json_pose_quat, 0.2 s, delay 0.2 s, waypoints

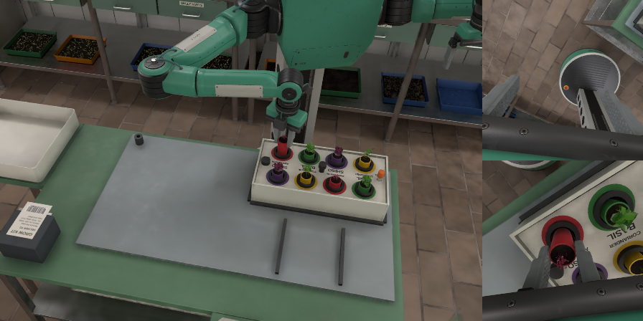R 444 -212 147, 0 0 -100, 67 74 0, 32. L 398 331 338, 0 0 -100, 0 -100 0, 110. Base. Camera 1403 -512 1110, -68 12 -73, 17 99 1
{"right": {"position": [0.444, -0.212, 0.147], "rotation": [0.001, -0.358, -0.934, 0.002], "gripper": 0.032}, "left": {"position": [0.398, 0.331, 0.338], "rotation": [0.000, -1.000, 0.000, 0.000], "gripper": 0.110}, "base": [0.000, 0.000, 0.000]}

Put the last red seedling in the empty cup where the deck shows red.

{"right": {"position": [0.443, -0.212, 0.117], "rotation": [0.001, -0.365, -0.931, 0.003], "gripper": 0.030}, "base": [0.000, 0.000, 0.001]}
